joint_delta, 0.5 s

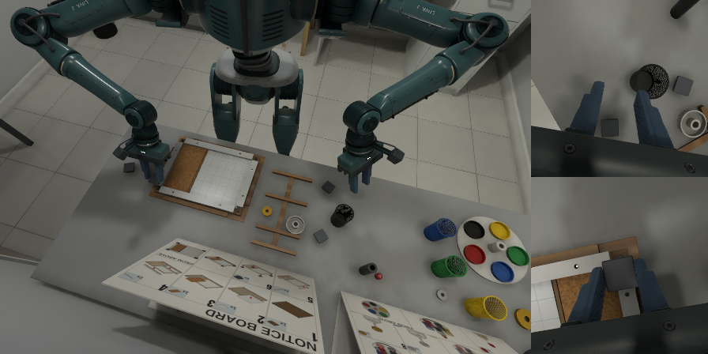R joints 71 65 -106 124 -142 64 86, 406 -274 70, 41 -7 -91, -18 -98 0, 33. L joints 90 69 -108 126 -126 80 103, 414 335 152, 32 27 -91, 64 -77 0, 34. Torso joints 435. Base. Camera 732 98 775, -45 -3 -89, -9 100 1

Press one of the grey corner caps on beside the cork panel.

R494483504458508480487468 B500500500
